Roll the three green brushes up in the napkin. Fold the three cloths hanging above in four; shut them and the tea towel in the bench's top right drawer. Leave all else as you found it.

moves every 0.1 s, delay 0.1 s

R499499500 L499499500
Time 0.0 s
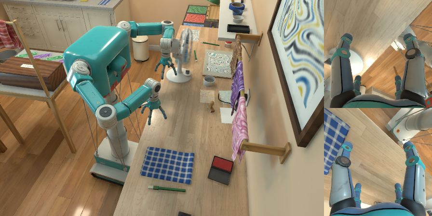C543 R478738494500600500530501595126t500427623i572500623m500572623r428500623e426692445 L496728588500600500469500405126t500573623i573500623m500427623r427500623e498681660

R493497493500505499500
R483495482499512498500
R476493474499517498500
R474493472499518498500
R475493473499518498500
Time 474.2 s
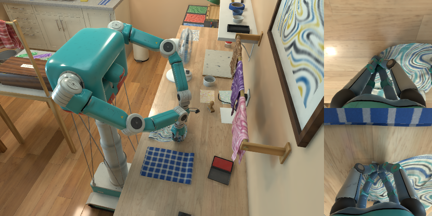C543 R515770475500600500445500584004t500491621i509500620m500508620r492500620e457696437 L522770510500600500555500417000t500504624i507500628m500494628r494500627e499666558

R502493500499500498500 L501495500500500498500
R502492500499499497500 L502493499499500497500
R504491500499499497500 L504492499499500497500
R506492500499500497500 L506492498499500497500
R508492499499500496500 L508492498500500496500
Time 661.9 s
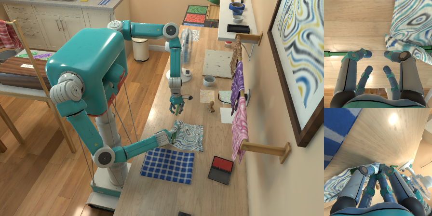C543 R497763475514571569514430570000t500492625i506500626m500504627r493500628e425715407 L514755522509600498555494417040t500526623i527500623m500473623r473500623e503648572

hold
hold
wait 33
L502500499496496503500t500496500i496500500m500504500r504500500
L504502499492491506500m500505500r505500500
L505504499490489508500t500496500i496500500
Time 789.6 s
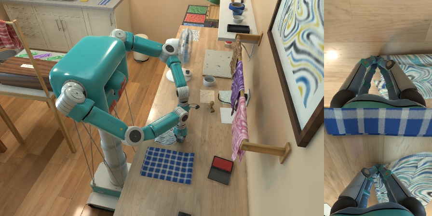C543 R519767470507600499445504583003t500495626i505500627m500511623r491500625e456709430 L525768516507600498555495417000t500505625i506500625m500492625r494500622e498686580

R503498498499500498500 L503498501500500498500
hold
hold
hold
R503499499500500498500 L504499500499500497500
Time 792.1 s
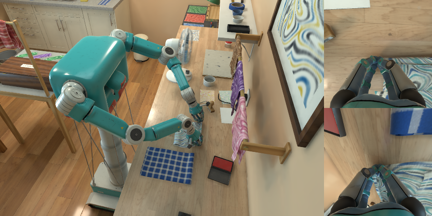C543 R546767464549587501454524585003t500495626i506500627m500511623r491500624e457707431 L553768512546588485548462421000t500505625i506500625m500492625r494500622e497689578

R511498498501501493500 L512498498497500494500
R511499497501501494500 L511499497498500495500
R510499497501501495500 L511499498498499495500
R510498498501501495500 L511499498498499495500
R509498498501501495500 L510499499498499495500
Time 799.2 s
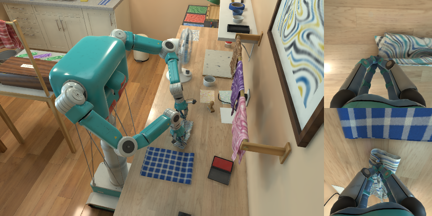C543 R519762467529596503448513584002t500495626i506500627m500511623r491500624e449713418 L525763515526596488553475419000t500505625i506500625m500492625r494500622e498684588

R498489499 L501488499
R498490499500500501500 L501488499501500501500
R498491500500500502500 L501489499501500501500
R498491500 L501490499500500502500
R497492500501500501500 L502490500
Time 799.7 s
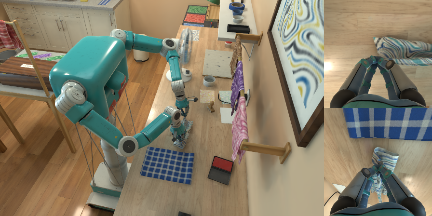C543 R518757466526597503447511584002t500495626i506500627m500511623r491500624e450711417 L526758515523596488553477418000t500505625i506500625m500492625r494500622e499681588

R497492500501500501500 L502489500500500501500
R497492499500500502500 L501488499501500501500
R497491499 L501489499501500501500
R497491500500500501500 L502490499500500501500
R498491500501500501500 L502489499500500502500
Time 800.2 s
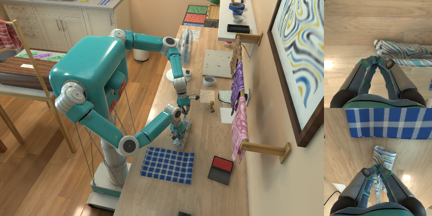C543 R517754466523597504446510584002t500495626i506500627m500511623r491500624e451710417 L527753514521597489554479418000t500505625i506500625m500492625r495500622e500678587

R498491500501500501500 L501489500
R498492499500500502500 L500490500501500501500
R498492499 L499490500501500501500
R499492500500500501500 L499490499500500502500
R498492500500500502500 L499490499
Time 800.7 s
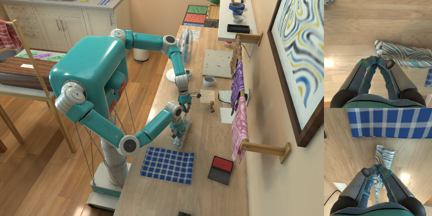C543 R516750466521598504446508584002t500495626i506500627m500511623r491500624e452709416 L528748514518598489554481418000t500505625i506500624m500492625r495500622e500675587

R498492500 L500490499500500501500
R499493500501500501500 L500492500
L499495500
hold
hold
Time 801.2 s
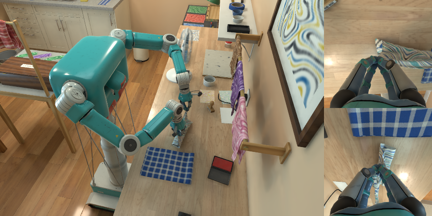C543 R516747466519598505446506584002t500495626i506500627m500511623r491500624e453708416 L528744514516598489555482418000t500505625i506500624m500492625r495500622e501673587

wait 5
R498498500 L499497500
R498497500 L499495499
L500493499
R499497500 L501492499
R499496499 L501492499
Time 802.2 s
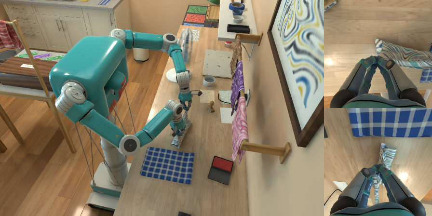C543 R516747466519598505446506584002t500495626i506500627m500511623r491500624e453708416 L528743513516598489555482418000t500505625i506500624m500492625r495500622e501673587

L500493499
R499497500 L500493498
R499497500 L500493498
R499496500 L500493499
L500494499
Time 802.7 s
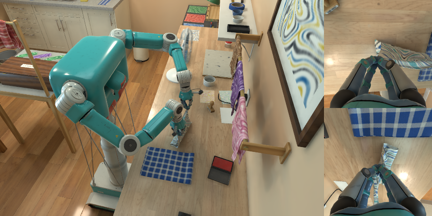C543 R516746466518598505446506584002t500495626i506500627m500511623r491500624e453707416 L529740512516598489555482418000t500505625i506500624m500492625r495500622e501671586

R499497500 L500493499
R499496500 L499493500
R499496500 L499493500
R499496500 L499494500
R499496500 L499494500
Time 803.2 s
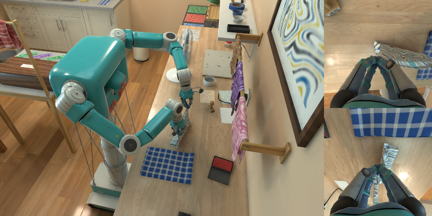C543 R516745465518598505446506584002t500495626i506500627m500511623r491500624e453707415 L529737512516598489555482418000t500505625i506500624m500492625r495500622e501670586

L499494500
L499495500
R499498500
hold
hold
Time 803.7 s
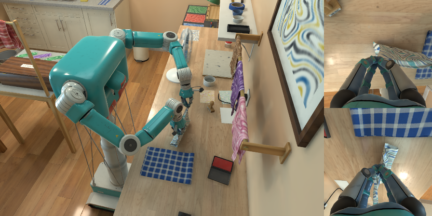C543 R516744465519598505446506584002t500495626i506500627m500511623r491500624e454706415 L529735512516598489555482418000t500505625i506500624m500492625r495500622e501669586

hold
hold
hold
hold
hold
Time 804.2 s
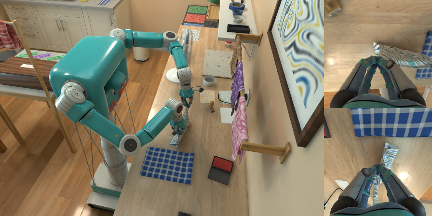C543 R516744465519598505446506584002t500495626i506500627m500511623r491500624e454706415 L529735512516598489555482418000t500505625i506500624m500492625r495500622e501669586

hold
hold
hold
hold
hold
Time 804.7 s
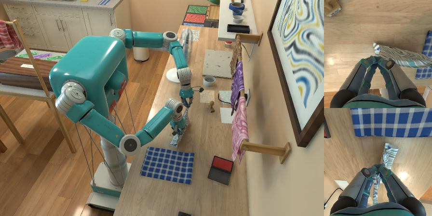C543 R516744465519598505446506584002t500495626i506500627m500511623r491500624e454706415 L529735512516598489555482418000t500505625i506500624m500492625r495500622e501669586

hold
hold
hold
hold
hold
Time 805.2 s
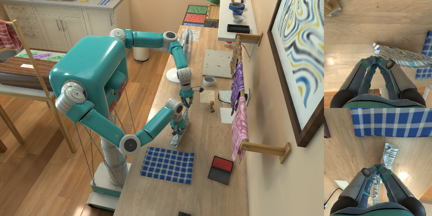C543 R516744465519598505446506584002t500495626i506500627m500511623r491500624e454706415 L529735512516598489555482418000t500505625i506500624m500492625r495500622e501669586

hold
hold
hold
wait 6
R502499500499500498500 L504499500500500499500
R506500500499500497500 L508500499500500497500
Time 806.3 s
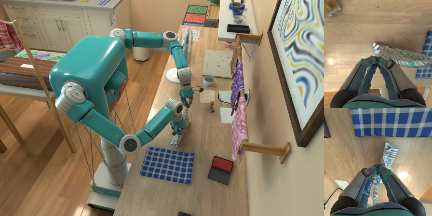C543 R516744465519598505446506584002t500495626i506500627m500511623r491500624e454706415 L530735512517598489555482418000t500505625i506500624m500492625r495500622e501669586

R507500499500500497500 L510500498499500496500
R507500499500500496500 L510500498499500496500
R507500498500500496500 L510500499499500497500
R507501499499500496500 L509500499499500497500
R507500499499501496500 L510500499499500496500
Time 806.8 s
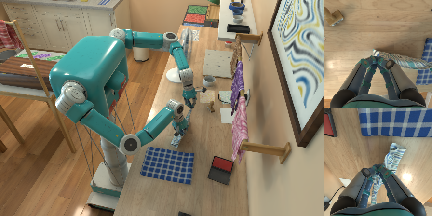C543 R521745465525597505447510584002t500495626i506500627m500511623r491500624e454706415 L536736511522597488554478419000t500505625i506500624m500492625r495500622e502669585

R507500499500501496500 L511500499500500496500
R507501499500500496500 L510500499500500496500
R507502498500500496500 L510501499499499496500
R508502499500501496500 L510503499499499496500
R509503499500501496500 L510504499499500496500
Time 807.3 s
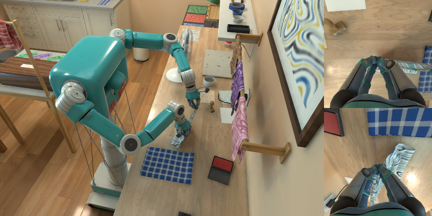C543 R525746464532595504448514584002t500495626i506500627m500511623r491500624e454706416 L542737510529595487552473419000t500505625i506500624m500492625r495500622e502670584

R509504499500500495500 L510505499499500495500
R509505498500500495500 L510505499499500495500
R508505498500501496500 L510505499498500496500
R509504499500501495500 L510506499498499496500
R509505499500501495500 L510506500499499496500
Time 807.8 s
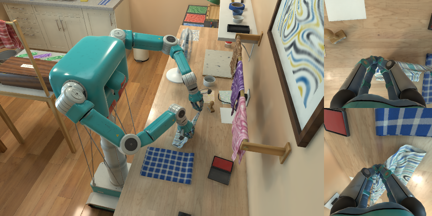C543 R531749463540592504450518585002t500495626i506500627m500511623r491500624e454707417 L548741509536592485550467420000t500505625i506500624m500492625r495500622e501673582

R509505498500500495500 L510506499499500495500
R509504498500500496500 L510506499499500495500
R509505499501501496500 L510506499499499496500
R509504499501501495500 L510506499499499496500
R508505499500500495500 L509506499499500496500
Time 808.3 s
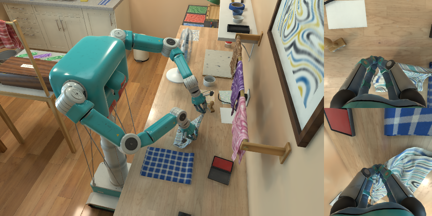C543 R537752463547588504453521586002t500495626i506500627m500511623r491500624e454708418 L554745508543589484548462421000t500505625i506500624m500492625r495500622e501676580

R507505499500500496500 L508506500499500496500
R507505499500501496500 L507507500499500496500
R507504499500501497500 L507508500499500496500
R507504499500500497500 L506508499499500497500
R507504499500500496500 L506507499499499497500
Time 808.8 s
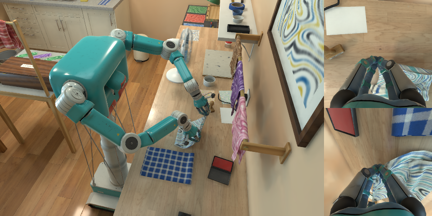C543 R541756462553585504455524586002t500495626i506500627m500511623r491500624e453709419 L559750508549585482546457422000t500505625i506500624m500492625r494500622e500679578

R506505499500501496500 L506507500499499497500
R506504499500501497500 L506508500499500497500
R507504499500500497500 L506508500499500497500
R507504499500500497500 L506508500499500496500
R507504499501501496500 L506508500499500496500
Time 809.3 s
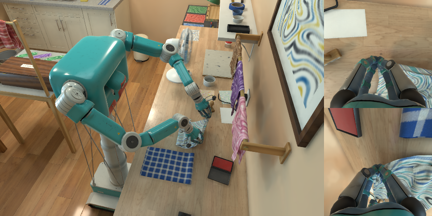C543 R546759461558581503457527586002t500495626i506500627m500511623r491500624e454709422 L563754507554582481544453423000t500505626i506500624m500492625r494500622e499683576

R506504499501501496500 L505508499499500497500
R506505499500501497500 L505507499499499497500
R506505499500500498500 L505507500499499497500
R506505499500500498500 L504508500499500498500
R506505499500500498500 L504509500499500498500
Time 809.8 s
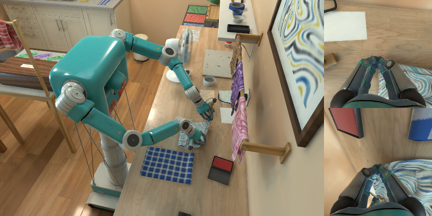C543 R550762461562578503460528587002t500495626i506500627m500511623r491500624e454709424 L566759507558579480542450424000t500505626i506500624m500492625r494500622e498687573

R506504499500500498500 L504509500499500498500
R506504499500501498500 L503508500499500498500
R506505499500501498500 L503508500
R505505499500500498500 L503508500499499499500
R505505499500500498500 L502508500499500498500
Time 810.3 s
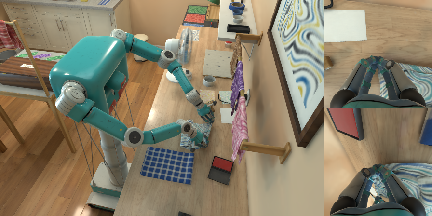C543 R554765460565576503462530587002t500495626i506500627m500511623r491500624e455709428 L568765507560577479541447425000t500505626i506500624m500492625r494500622e496691570

L501504500
hold
hold
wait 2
L499499501
R498497500 L498497501
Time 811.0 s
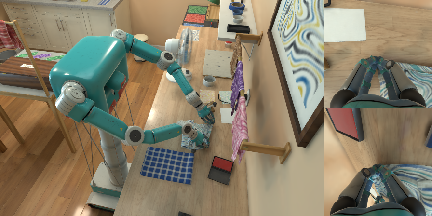C543 R555767460566575503462530588002t500495626i506500627m500511623r491500624e456708430 L569767506561576478540446426000t500505625i506500624m500492625r495500622e495693569

R497495500 L496493501
R496493500 L495489501
R496492501 L495489502
R495493501 L494489501
R495493501 L495489501
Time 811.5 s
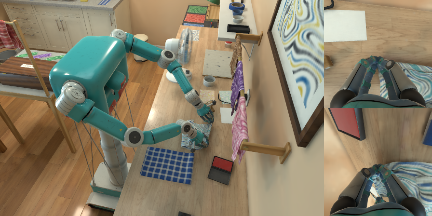C543 R554765460566575503462530587002t500495626i506500627m500511623r491500624e455709428 L567764507561576478540446426000t500505625i506500624m500492625r495500622e496691572

R495493500 L494489501
R495493500 L494490501
R495493500 L493491502
R495493501 L492491501
R494493501 L491491502
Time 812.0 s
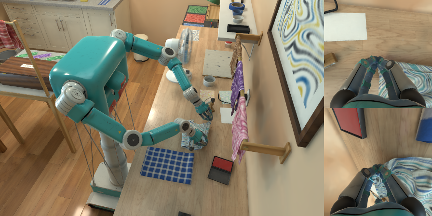C543 R552762460566575503462530588002t500495626i506500627m500511623r491500624e454710425 L565759507561576478540446426000t500505625i506500624m500492625r495500622e497689576

R493494501 L491492502
R493494501499500500500 L491492502
R494494501499500501500 L490492501501500501500
R494494501 L490492501
R494494501 L491493502
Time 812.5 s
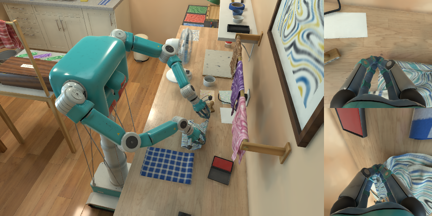C543 R549759461565576502462531587002t500495626i506500627m500511623r491500624e453711422 L560755508561576478540447425000t500505625i506500624m500492625r495500622e498687580

R493494501499500500500e496504499 L491493502
R493494501 L490492501
R493494501499500501500 L490492502
R493495501 L490493502501500501500
R494495501 L490494501
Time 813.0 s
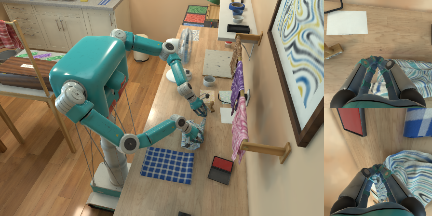C543 R545757461564576501461531587002t500495626i506500627m500511623r491500624e451712421 L555752509561576479540447425000t500505625i506500624m500492625r495500622e498685584

R493496501499500500500 L490495501
R493496501 L489496502
R493497502 L489497502501500500500
R493497501499500501500 L489497502
R493497501 L489497502
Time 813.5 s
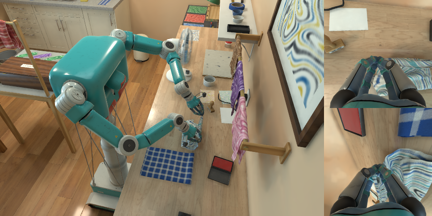C543 R542756462564577500461532586002t500495626i506500627m500511623r491500624e450713419 L550750510560577480541449424000t500505625i506500624m500492625r495500622e498684586

R493497501 L488497502
R492497501 L488497502
R494497500499500501500 L491498502501500500500
R497498500
L499498500
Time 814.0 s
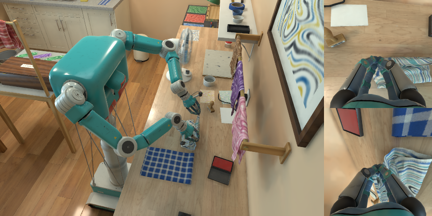C543 R539755462563578499461533586002t500495626i506500627m500511623r491500624e449714418 L545750511560578480541449424000t500505625i506500624m500492625r495500622e498684588

R499499500
L499498500
hold
hold
R497498501 L495498501
R494497501 L490498502
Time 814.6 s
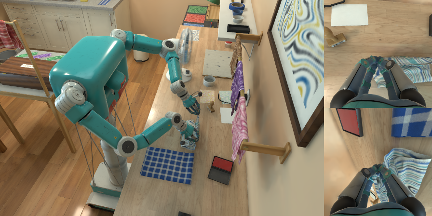C543 R539755462563578499461533586002t500495626i506500627m500511623r491500624e449713418 L545749511560578480541449424000t500505625i506500624m500492625r495500622e498683588

R492497501 L488498502500500501500
R492498501499500500500 L488498502
R492499501 L489499502501500500500
R493499502499499501500 L490501502501500500500
R492500502 L489502502
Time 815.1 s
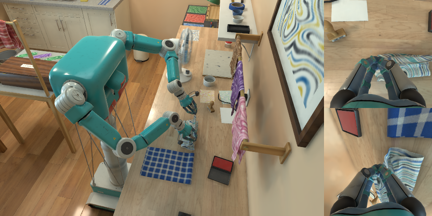C543 R536755463563578498461534586002t500495626i506500627m500511623r491500624e447715417 L540749511559578481541450424000t500505625i506500624m500492625r495500622e497684590

R492500501499500501500 L489502502
R492500501 L489502502501500500500
R493500501499500500500 L489503503
R493500501 L488503502501500501500
R492500501499500501500 L489503502
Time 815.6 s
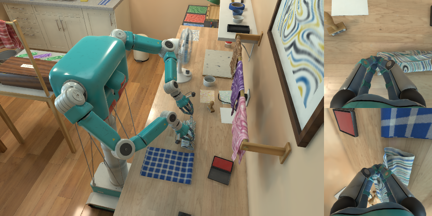C543 R532755463561579497460534585002t500495626i506500627m500511623r491500624e446716416 L534751512559579482541451423000t500505625i506500624m500492625r495500622e497685591

R492500501 L489503502
R493501501 L489504502
R493501501499500501500 L490505502501500500500
R493501501 L490506502
R493502501 L490506502500500501500
